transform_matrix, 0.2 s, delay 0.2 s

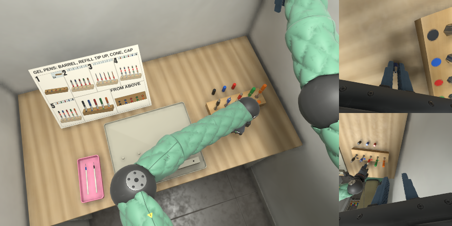R 993 -385 413, -30 -8 -95, 28 -96 -1, 30. L 747 -170 28, 0 0 -100, 80 -60 0, 11. Base. Camera 534 220 1068, 34 -14 -93, -38 -92 0
right matrix: 0.913 0.279 -0.297 0.993 0.267 -0.960 -0.081 -0.385 -0.308 -0.005 -0.951 0.413; gripper: 0.030
left matrix: 0.597 0.802 0.000 0.747 0.802 -0.597 0.001 -0.170 0.001 -0.001 -1.000 0.028; gripper: 0.011
base: 0.000 0.000 0.000

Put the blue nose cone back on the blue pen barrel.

left matrix: 0.597 0.803 0.000 0.747 0.803 -0.597 0.002 -0.170 0.002 -0.001 -1.000 0.045; gripper: 0.008
